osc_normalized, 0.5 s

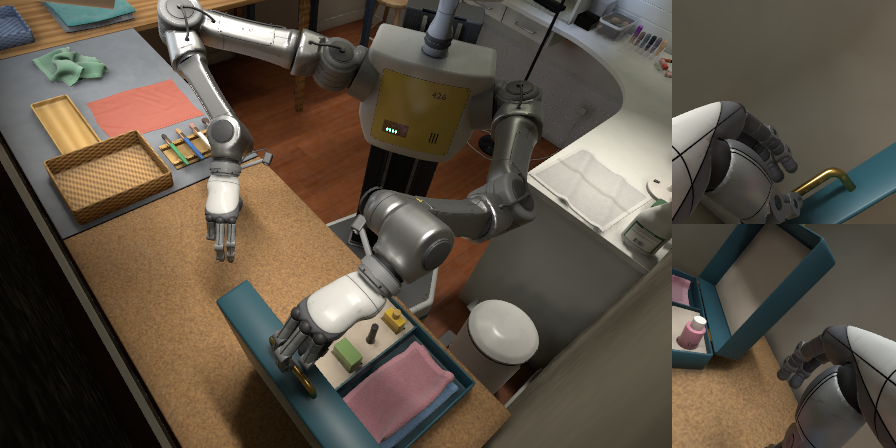R 595 -322 185, 25 6 -97, 93 24 26, 69, tips 12 8 134, 26 94 136, 7 94 135, -11 43 72. L 884 -83 393, 33 -24 -91, -75 53 -41, 19, tips 16 -34 134, 26 -70 135, 7 -70 135, -11 -43 71. Base. Camera 1165 -20 1016, -64 -9 -76, -26 96 11

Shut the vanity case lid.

[0.000, 0.000, 0.000, 0.000, 0.000, 0.000, -0.34, 0.000, 0.000, 0.000, 0.000, 0.000, 0.000, 0.000, 0.000, 0.000, 0.000, 0.000, 0.000, 0.036, -0.028, -0.099, 0.013, -0.006, -0.001, 0.59, 0.000, 0.000, 0.000, 0.000, 0.015, 0.000, 0.000, 0.015, 0.000, 0.000, 0.000, 0.000, 0.000, 0.000, 0.000]
